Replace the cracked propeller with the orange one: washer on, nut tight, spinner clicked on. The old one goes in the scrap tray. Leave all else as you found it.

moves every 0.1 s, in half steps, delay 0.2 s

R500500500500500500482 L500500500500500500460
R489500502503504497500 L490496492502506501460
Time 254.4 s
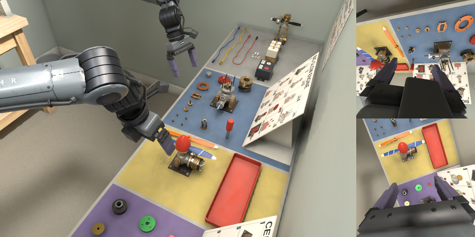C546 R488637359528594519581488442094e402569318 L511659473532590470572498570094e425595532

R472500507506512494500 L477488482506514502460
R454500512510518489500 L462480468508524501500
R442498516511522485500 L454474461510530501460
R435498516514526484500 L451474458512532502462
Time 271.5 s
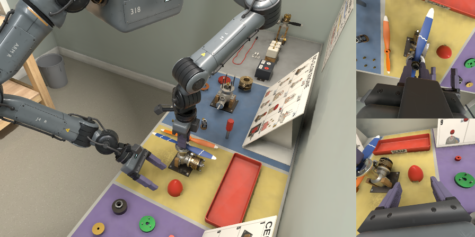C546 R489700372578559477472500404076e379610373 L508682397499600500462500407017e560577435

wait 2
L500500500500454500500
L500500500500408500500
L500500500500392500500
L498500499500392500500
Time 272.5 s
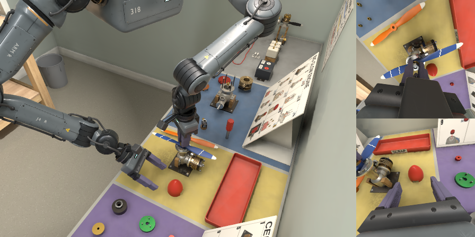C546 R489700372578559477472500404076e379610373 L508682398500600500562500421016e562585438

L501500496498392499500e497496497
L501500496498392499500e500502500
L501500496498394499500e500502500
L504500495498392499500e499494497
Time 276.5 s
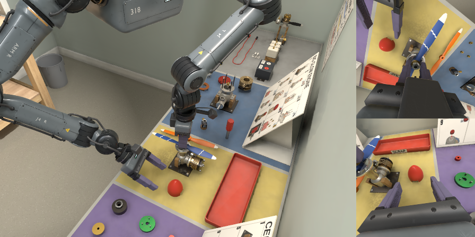C546 R489700372578559477472500404076e379610373 L508682397500600500535500594026e558573433

L500500500500604500500e500502500
L500500500500606500500e500498500
L500500500500606500500e500498500
L500500500500606500500e500500500
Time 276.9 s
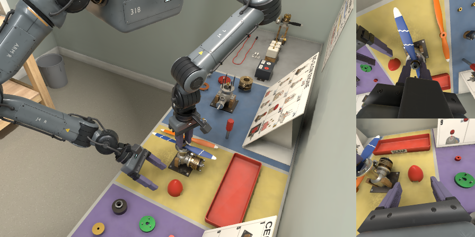C546 R489700372578559477472500404076e379610373 L508682397500600500592500540026e558573434

L500500500500606500500e500496500
L500500500500606500500e500498500
L500500500500604500500e500504500
L500500500500604500500e500502500
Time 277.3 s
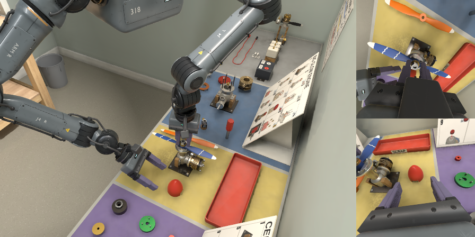C546 R489700372578559477472500404076e379610373 L508682397500600500592500461026e558572433

L500500500500606500500e500502500
L500500500500606500500e500498500
L500500500500606500500e500498500
L500500500500606500500e500498500
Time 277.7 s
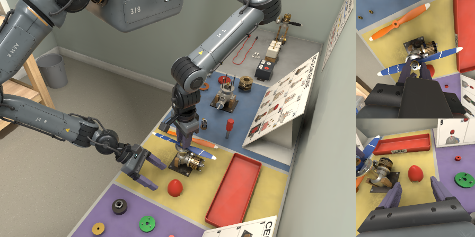C546 R489700372578559477472500404076e379610373 L508682397500600500536500407026e558572433

L500500500500598500500e497498497
L500500500500560500500
L500500500500520500500
hold
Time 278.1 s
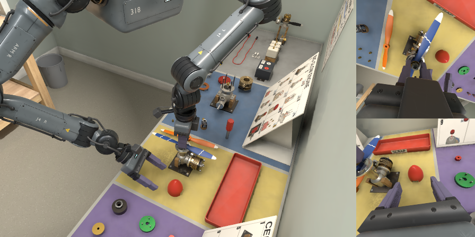C546 R489700372578559477472500404076e379610373 L508682397500600500471500404026e558572433

L500500500500500500474
hold
hold
hold
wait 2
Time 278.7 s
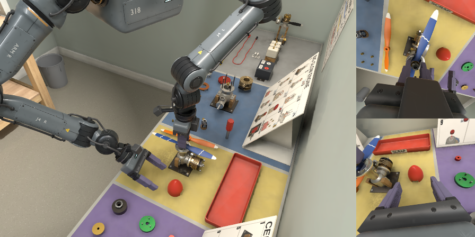C546 R489700372578559477472500404076e379610373 L508682397500600500470500405017e558571433

hold
hold
L500500500500456500500
L500500500500410500500
L501500498500396500500
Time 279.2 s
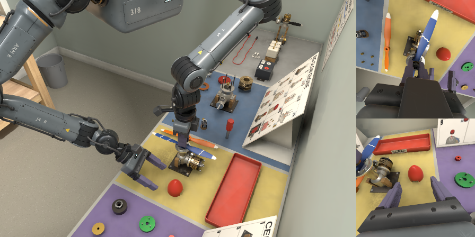C546 R489700372578559477472500404076e379610373 L508682398500600500483500401016e558573434

L501500498500396500500
L501500498500394500500
L501500498500394500500
L501500498498394499500
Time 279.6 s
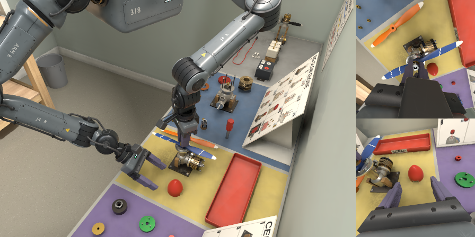C546 R489700372578559477472500404076e379610373 L508682398500600500559500419016e561581436

L501500496498394499500e503512505
L501500496500394500500e497494497
L501500496498394499500e500498500
L503500497498394499500e499494497
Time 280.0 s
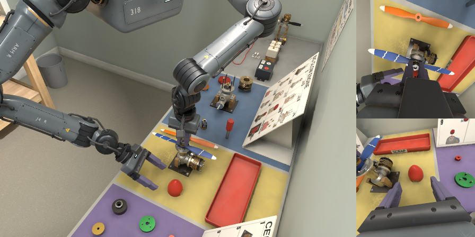C546 R489700372578559477472500404076e379610373 L508682398500600500599500487016e562584438

L503500497498396499500
L503500497499396497500e498500499
L503500497501394498500e497496497
L503500497500394500500e499494497
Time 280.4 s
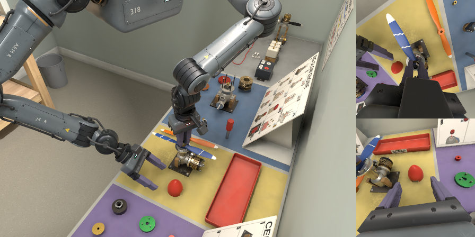C546 R489700372578559477472500404076e379610373 L507682398500600500579500562016e561584438

L505500497499394497500e498502499
L505500497501394498500e500500500
L505500497500394500500e501494498
L504500499499394497500e500498500
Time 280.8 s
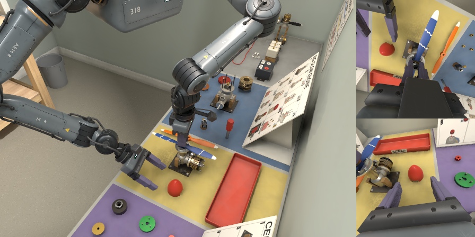C546 R489700372578559477472500404076e379610373 L507682398500600500509500600016e561584438

L504500499501396498500e497496497
L504500499500396500500e500502500
L504500499501394498500e500498500
L504500499501394498500e500498500
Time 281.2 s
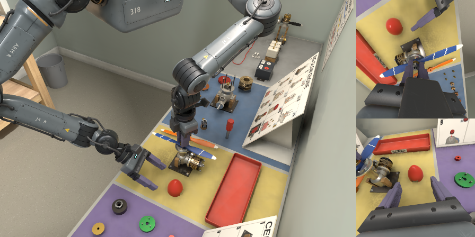C546 R489700372578559477472500404076e379610373 L507682397499600500435500576016e561584438

L504500501501394498500e502496501
L504500501501394498500
L504500501501402498500e502520507
L502500501500440500500
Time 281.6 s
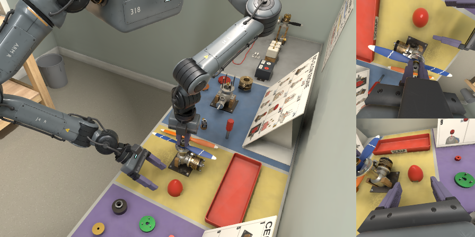C546 R489700372578559477472500404076e379610373 L507682397500600500400500505016e562585438

L502500501500480500500
hold
hold
L502500501501500498510
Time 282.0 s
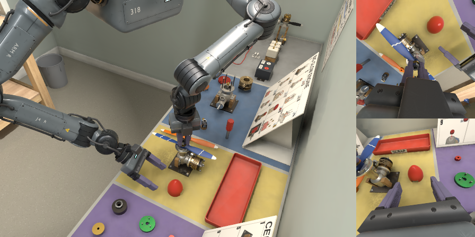C546 R489700372578559477472500404076e379610373 L508682397499600500402499478016e562587439

hold
L502500501500502500500
hold
hold
hold
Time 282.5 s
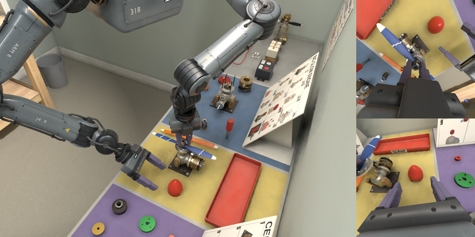C546 R489700372578559477472500404076e379610373 L508682397500600500402500478026e562587439

L500500500500522500500
L500500500500562500500
L498500499500590500500
L499500502500600500500e494468487
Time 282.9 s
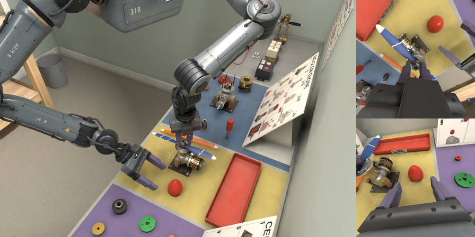C546 R489700372578559477472500404076e379610373 L508682397500600500400500491026e562585438

L500500500500600500500
L500498500500600500500e490462486
L498498499500600500500
L500500500500600500500
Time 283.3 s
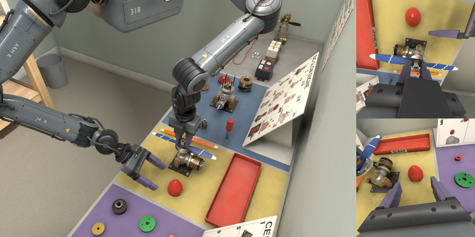C546 R489700372578559477472500404076e379610373 L508682397500600500422500562026e560578435

L500500500500600500500
L500500500500598500500e497486497
L500500500500598500500e500502500
L500500500500600500500
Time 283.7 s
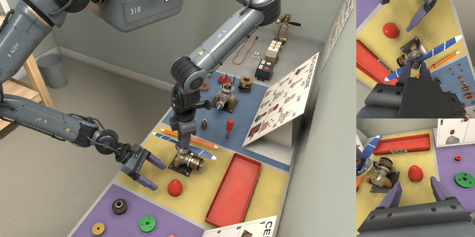C546 R489700372578559477472500404076e379610373 L508682397500600500486500599026e558573433

L501500498500600500500e500498500
L500500500500600500500
L499500502500600500500e502502501
L500498500500600500500e502504501
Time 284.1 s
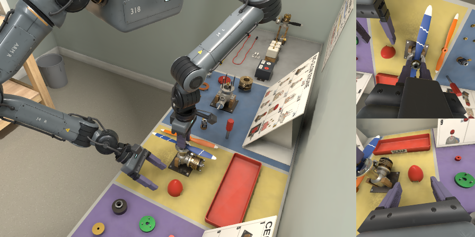C546 R489700372578559477472500404076e379610373 L508682397500600500558500581026e558572433

L500500500500598500500e500502500
L500500500500598500500e500502500
L500502500500600500500e500500500
L500500500500600500500e500502500
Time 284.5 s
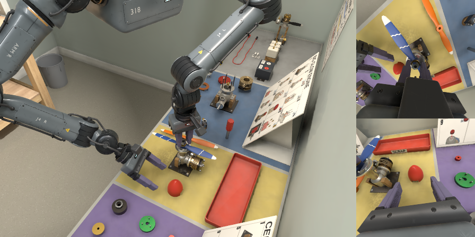C546 R489700372578559477472500404076e379610373 L508682397500600500598500519026e558572433

L500498500500600500500e500500500
L500500500500600500500e500498500
L500500500500576500500
L500500500500536500500
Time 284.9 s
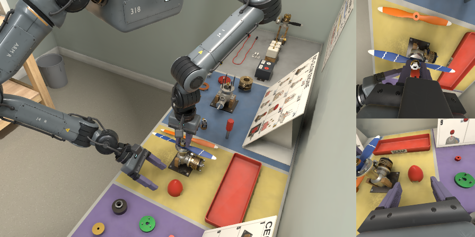C546 R489700372578559477472500404076e379610373 L508682397500600500584500445026e558572433

hold
hold
L500500500500498500474
hold
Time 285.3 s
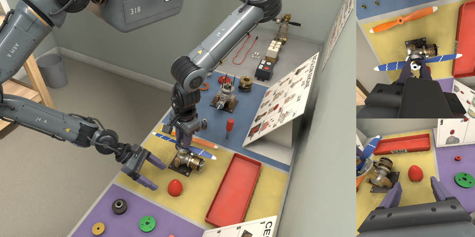C546 R489700372578559477472500404076e379610373 L508682397500600500567500426026e558571433

L500500500500500500500
hold
hold
hold
hold
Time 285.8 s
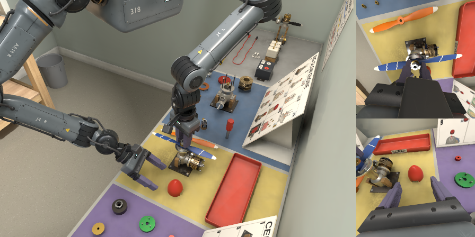C546 R489700372578559477472500404076e379610373 L507682398500600500567500426016e558571433

hold
L503500499500478500500
L503500499500436500500
L503500499500408500500
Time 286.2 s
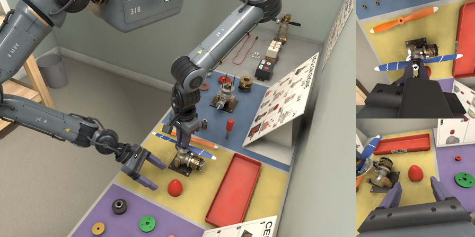C546 R489700372578559477472500404076e379610373 L508682398499600500572500431016e558572433

L503500499500400500500
L503500499500400500500
L503500499500402500500
L503500499501400498500
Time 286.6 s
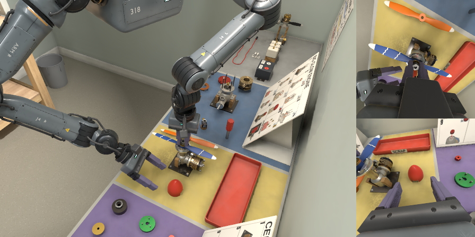C546 R489700372578559477472500404076e379610373 L507682398499600500600501496016e561579436

L503500499501400498500e501518504
L503500499500400500500e500504500
L503500499498400499500e500502500
L503500499501400498500e498500499
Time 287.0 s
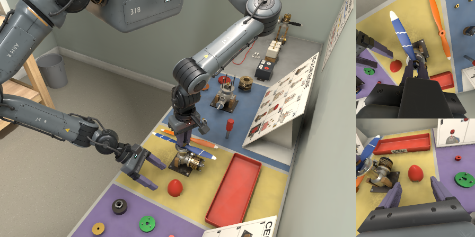C546 R489700372578559477472500404076e379610373 L507682398500600500575500566016e562584437

L503500499500400500500e498500499
L503500499500402500500e500500500
L503500499501400498500e498502499
L503500499501400498500e498502499
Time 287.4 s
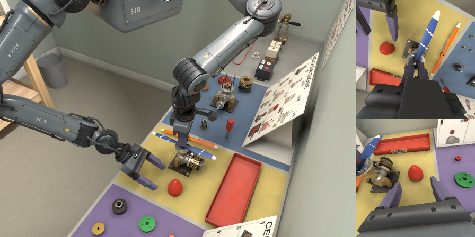C546 R489700372578559477472500404076e379610373 L507682398500600500509500600016e561584438

L503500499500400500500e499494497
L503500499501400498500e500498500
L503500499501400498500e500498500
L503500499500400500500e500502500
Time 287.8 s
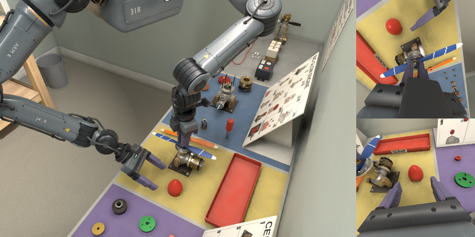C546 R489700372578559477472500404076e379610373 L507682398500600500437500578016e561584438

L503500499500402500500e499496497
L503500499501402498500e498502499
L503500499501400498500
L503500499498422499500
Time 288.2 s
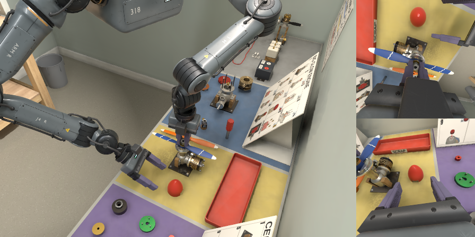C546 R489700372578559477472500404076e379610373 L507682398500600501401500514016e561584438

L503500499498464499500
hold
hold
L503500499500502500510
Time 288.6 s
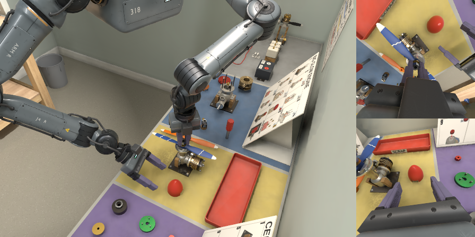C546 R489700372578559477472500404076e379610373 L508682398499600500402500478016e562588439

hold
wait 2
L498500499500508500500
L497500501500542500500e496484492
L497500501500580500500
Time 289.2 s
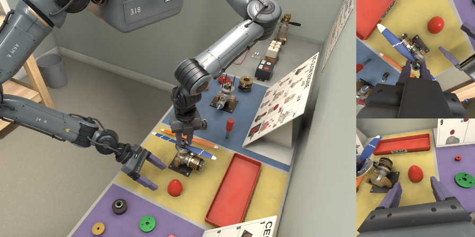C546 R489700372578559477472500404076e379610373 L508682397500600500402500479026e562587439

L498500499500598500500e494468487
L500500500500600500500
L500500500500598500500
L499500502500600500500e488464485
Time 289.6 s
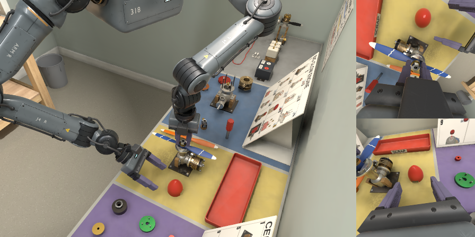C546 R489700372578559477472500404076e379610373 L508682397500600500407500538026e561581436

L500500500500600500500
L500498500500600500500
L500498500500598500500e492486493
L500500500500598500500
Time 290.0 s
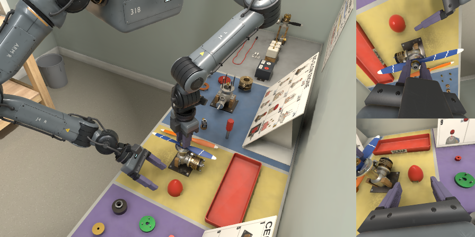C546 R489700372578559477472500404076e379610373 L508682397500600500459500591026e558574434

L500500500500600500500e500494500
L500500500500600500500e500498500
L500502500500598500500e500500500
L500500500500600500500e502500501
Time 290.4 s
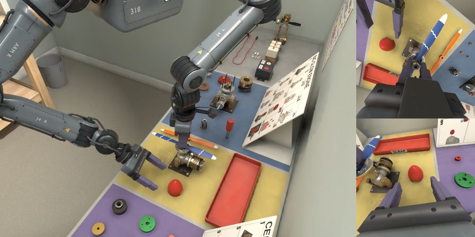C546 R489700372578559477472500404076e379610373 L508682397500600500533500594026e558572433

L500498500500600500500e502498501
L500500500500600500500e500502500
L500500500500600500500e500500500
L500500500500600500500e500502500
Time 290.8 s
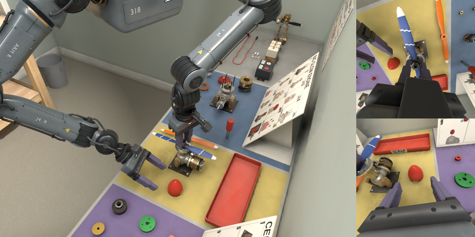C546 R489700372578559477472500404076e379610373 L508682397500600500589500546026e558572433

L500500500500600500500e500504500
L500500500500598500500e500498500
L500500500500598500500e500502500
L500500500500592500500
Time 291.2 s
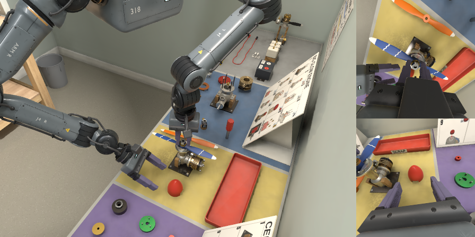C546 R489700372578559477472500404076e379610373 L508682397500600500596500471026e558572433

L500500500500558500500
L500500500500520500500
hold
L500500500500500500474
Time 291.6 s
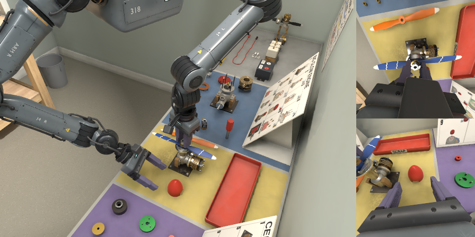C546 R489700372578559477472500404076e379610373 L508682397500600500568500426026e557570433

hold
hold
hold
hold
hold
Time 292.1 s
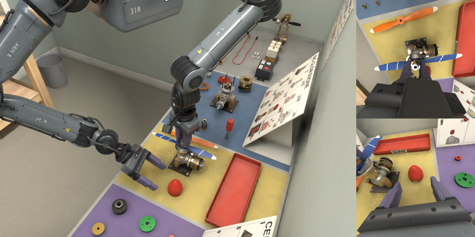C546 R489700372578559477472500404076e379610373 L507682398500600500567500426016e557570433

L501500498500492500500
L501500498500458500500
L501500498500420500500
L501500498500404500500
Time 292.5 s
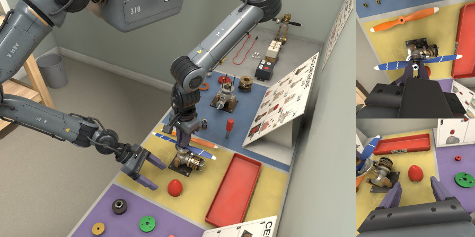C546 R489700372578559477472500404076e379610373 L507682398500600500577500436016e558572433

L501500498500400500500
L500500500500400500500
L500500500500400500500
L500500500500402500500
